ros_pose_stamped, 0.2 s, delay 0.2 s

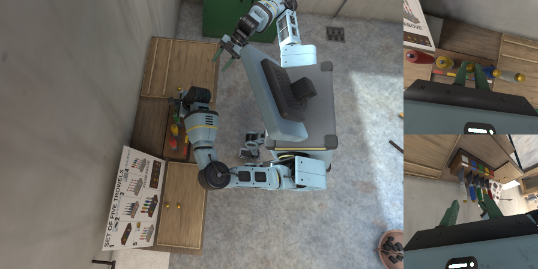R 393 -242 308, 50 57 -65, -75 66 0, 56. L 566 6 268, 50 0 -87, 0 -100 0, 19. Base. Camera 425 428 1282, 1 -31 -95, -99 -11 2
right_pose: {position: {x: 0.3927, y: -0.2415, z: 0.3078}, orientation: {x: -0.375, y: 0.826, z: 0.172, w: 0.384}}
right_gripper: {position: 0.0564}
left_pose: {position: {x: 0.5661, y: 0.0057, z: 0.2675}, orientation: {x: -0.966, y: -0.002, z: -0.258, w: 0.000}}
left_gripper: {position: 0.0188}
base: {forward: 0.0000, left: 0.0000, turn_left: 0.000}

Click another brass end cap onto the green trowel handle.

right_pose: {position: {x: 0.3925, y: -0.2415, z: 0.3078}, orientation: {x: -0.375, y: 0.826, z: 0.172, w: 0.384}}
left_pose: {position: {x: 0.5659, y: 0.0056, z: 0.2675}, orientation: {x: -0.966, y: -0.002, z: -0.258, w: 0.000}}
left_gripper: {position: 0.0398}
base: {forward: -0.0001, left: 0.0001, turn_left: 0.000}
